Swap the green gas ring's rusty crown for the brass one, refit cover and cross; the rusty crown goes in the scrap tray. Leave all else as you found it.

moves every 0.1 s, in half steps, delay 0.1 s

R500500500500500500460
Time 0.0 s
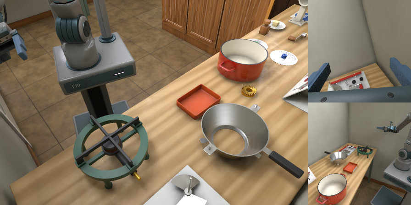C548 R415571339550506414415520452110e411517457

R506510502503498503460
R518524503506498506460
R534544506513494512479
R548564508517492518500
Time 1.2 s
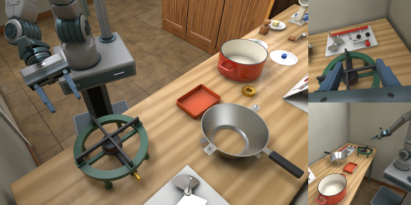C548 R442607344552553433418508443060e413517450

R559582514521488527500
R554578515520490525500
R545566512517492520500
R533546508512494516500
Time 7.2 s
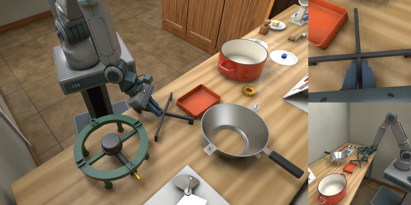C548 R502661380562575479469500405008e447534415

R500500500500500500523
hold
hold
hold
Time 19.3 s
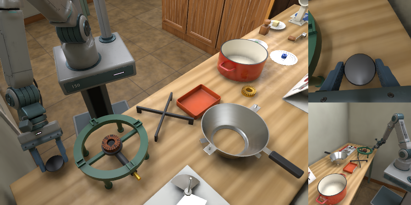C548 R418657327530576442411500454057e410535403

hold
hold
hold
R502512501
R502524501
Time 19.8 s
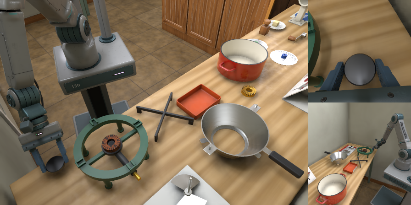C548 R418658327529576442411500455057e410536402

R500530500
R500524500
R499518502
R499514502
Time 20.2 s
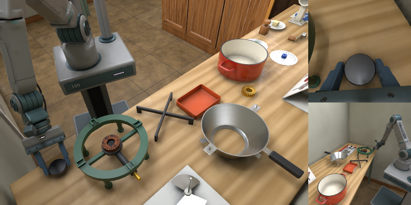C548 R418663327529576442411500455057e411539398

hold
R499506502500500500500
hold
hold
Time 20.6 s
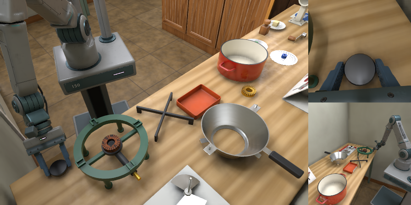C548 R418664327530576442411500455057e412540397

R499506502502500501519
hold
hold
hold
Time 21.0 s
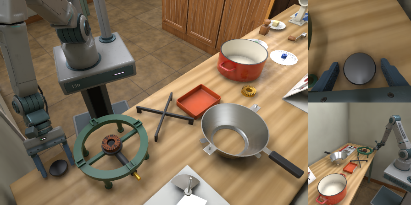C548 R418665328529576442411500455076e412540396

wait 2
R500482500
R500460500
R500430500498496499500
R502408501498492499500
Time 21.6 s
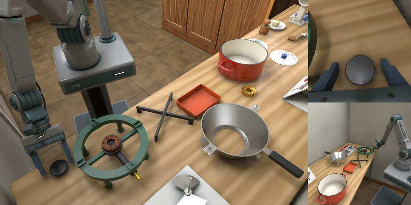C548 R418659328529576442411500455076e411538399

R508392500500490500500
R517390505500490500500
R538400512500490500500
R563416519498488499500
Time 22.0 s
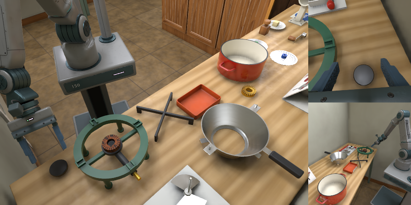C548 R421638328533576444414500449076e409528415

R588448527498488499500
R603480534501490498500
R610506536501490498500
R608520535500490500500
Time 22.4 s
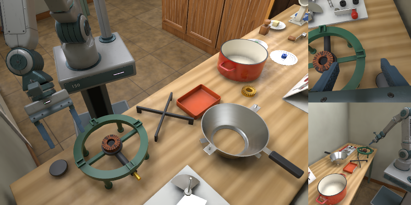C548 R439629334538575446418500443076e414523426

R600532535500490500500
R589536531501490498500
R562536521501492498500
R536532513500494500500
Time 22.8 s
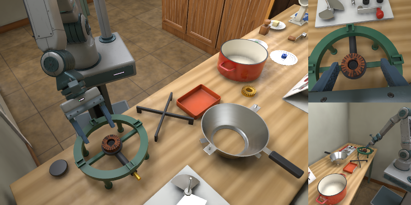C548 R456635340541575448422500438076e419523425

R513520504
hold
hold
hold
R506518494
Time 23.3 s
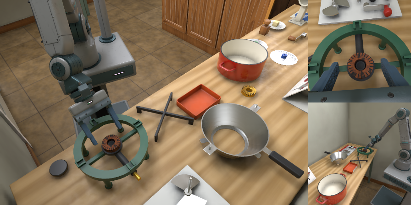C548 R461639342543575449424500436076e421525422

R510536486
R513544485
R507534490
R502520494498500499500
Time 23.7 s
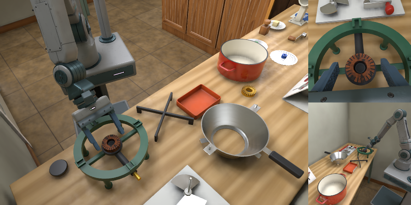C548 R463645340543575450424500435076e424528416

R501508498
hold
hold
hold
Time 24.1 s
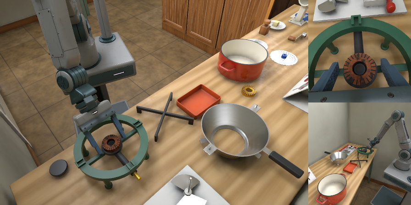C548 R463647339543575449424500435076e426529414

R500500500500500500460
R500500500500500500460
R500500500500500500460
R500500500500500500490
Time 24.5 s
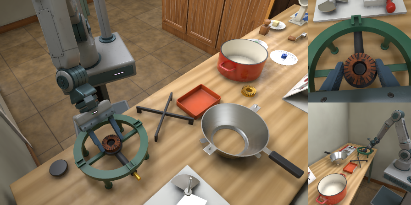C548 R463647339543575449424500435058e426529414

R500500500500500500490
R500500500500500500490
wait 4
R500486500
R504470501
R515450511500496500500
R532444525500492500500
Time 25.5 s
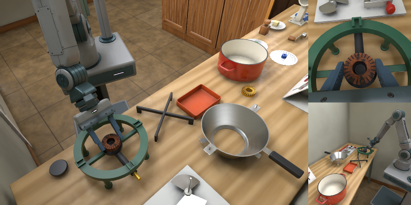C548 R463645339543575449424500436056e425528416

R560458544500490500500
R586480560500486500500
R602496571500484500500
R601498573500484500500
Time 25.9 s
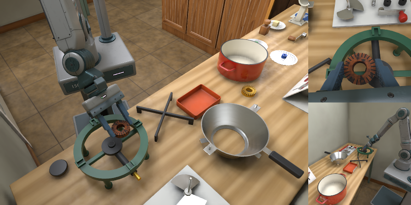C548 R474637347546575452428500430056e425524424

R599498572501486498500
R599498572501484498500
R599500572500484500500
R599498572500484500500
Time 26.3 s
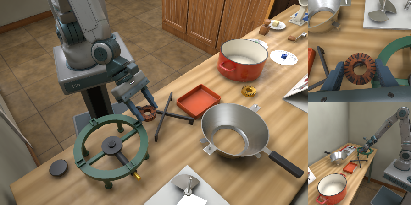C548 R495637362551575458436500423056e432523429

R599496572500486500500
R599498572500486500500e554506535
R599500572498484499500e561510540
R599502572498484499500e563514540
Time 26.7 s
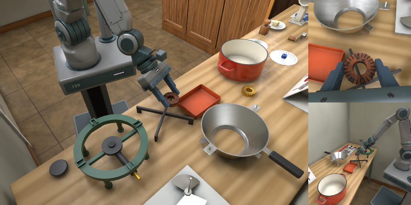C548 R514636376555575463444500417056e442524435

R596514569500486500500e568520538
R591530566501486498500e575528534
R575556555501486498500
R555570540498486499500
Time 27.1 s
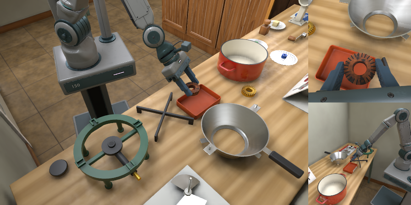C548 R532638389558575468452500412056e456528443

R528566523500488500500e571542515
R512548510e549532511
R499524502e524516503
R496508499e507506498
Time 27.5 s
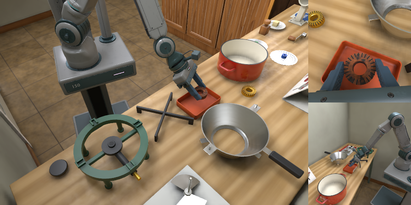C548 R542652396561575474461500408056e470536446

R498500499500498500500
hold
hold
hold
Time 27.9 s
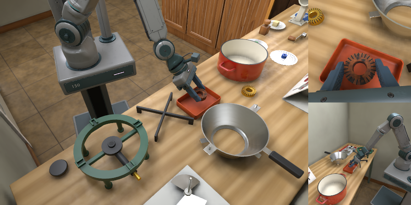C548 R542654396561575474461500408056e471537445

R499516502
R500534500
R500544500
R500538500498502499500
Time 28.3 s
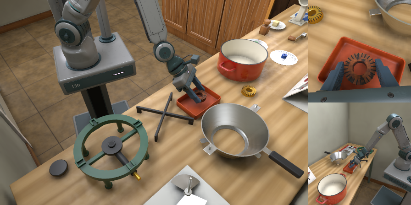C548 R542657396561575474461500408056e473539445

R498528501
R498520501
R498510499
hold
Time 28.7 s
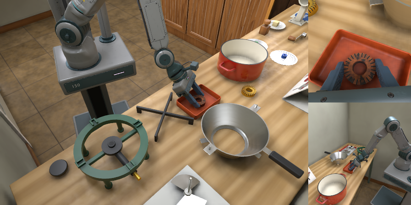C548 R542663396561574473460500408056e479544447

hold
R498504499499500502514
hold
R500504500
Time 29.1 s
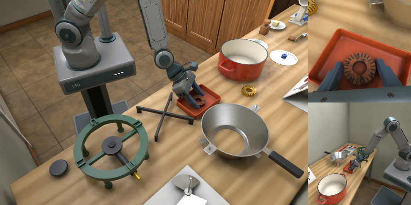C548 R542663396561574473460500408070e479544447

hold
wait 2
R500484500500500500506
R502466501500498500500
R510442503500486500500
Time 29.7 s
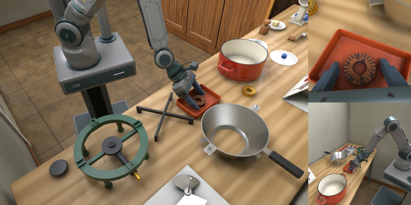C548 R542662396561574473460500408076e479543446

R521434506500474500500
R543444509501466498500
R562464515501464498500
R578486518501464498500
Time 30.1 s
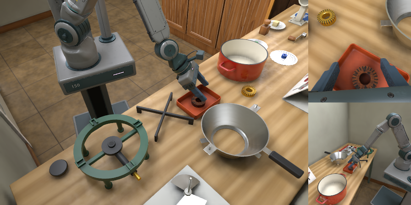C548 R548651398566574485478500402076e469537439

R580496518501464498500
R580502518501462498500
R580502518501462498500e535542467
R580504520501462498500e546548487
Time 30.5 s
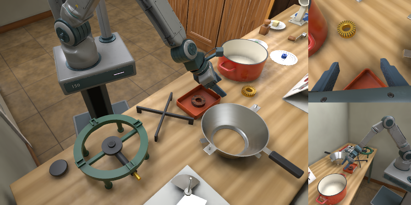C548 R564649402568573502503500400076e469541427

R579506522501462498500e552552495
R578508520501462498500e554558496
R576508517501462496500
R576514519501462496500
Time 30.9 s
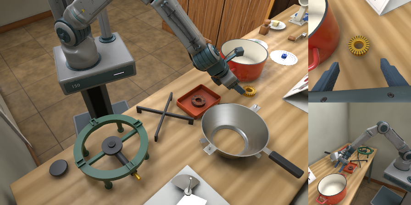C548 R580651406566573520529500404076e480552426

R570518517501466498500
R552522514501472498500
R532522510501480498500
R513516504501488498500
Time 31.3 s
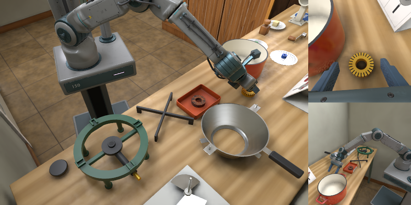C548 R593655409560572535550500413076e490567424

hold
hold
hold
hold
R506516502
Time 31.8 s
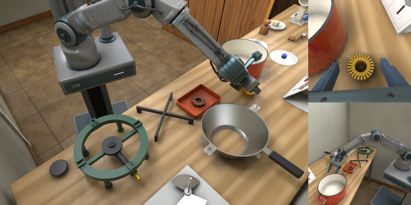C548 R594656409559572537553500415076e491571422

R513532506
R514540509
R510532507
R503518503
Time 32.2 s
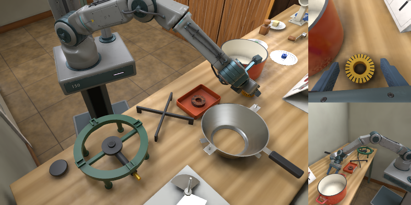C548 R596661410559572537553501415076e493575422

hold
hold
hold
R500500500498500499460
R500500500498500499460
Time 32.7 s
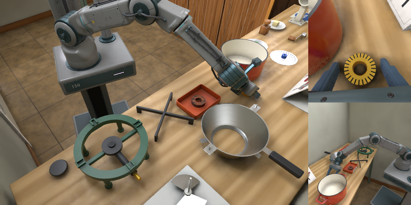C548 R596664411559571537553500415076e494576422

R500500500500500500460
R500500500500500500490
R500500500500500500490
R500500500500500500490
hold
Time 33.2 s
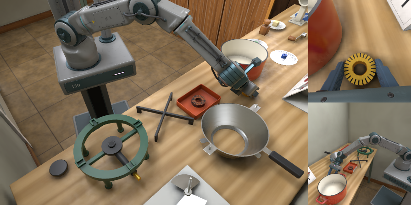C548 R596664411559572537553500415055e494576422

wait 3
R498486499
R498470499500502500500
R499442498500506500500
R494422494500512500500
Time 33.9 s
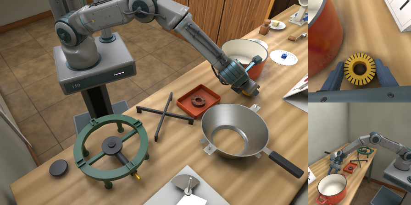C548 R596660411560572536552500415055e493575422

R476406484500520500500
R454406473500526500500
R431424460500530500500e440406519
R413450450500530500500e434416511
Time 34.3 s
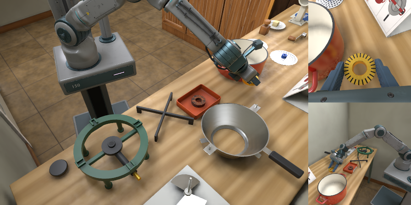C548 R590643407564572527539500408055e486560426

R400474444500530500500e433428500
R396488443500528500500
R396494445500528500500
R396496445500530500500
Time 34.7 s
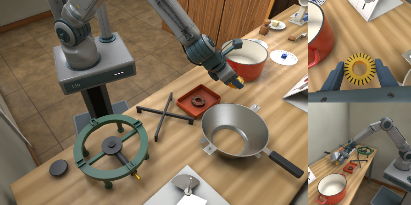C548 R570638396569571513519500402055e473545427

R394496444500530500500
R394496442499530502500
R396496443499528502500
R396496445500528500500e452470506
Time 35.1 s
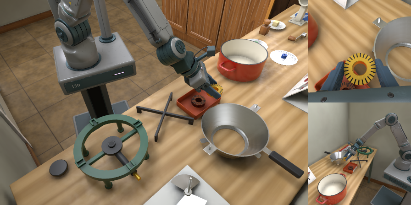C548 R549637384570572498498499400055e460536425

R394496444500530500500
R394496444500530500500
R394496444500530500500
R392496444500528500500
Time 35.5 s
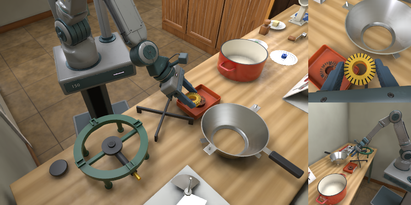C548 R528637373568571484477500403055e450530426

R394496444500528500500
R394496444500530500500
R394496444499530502500
R392496444499530502500
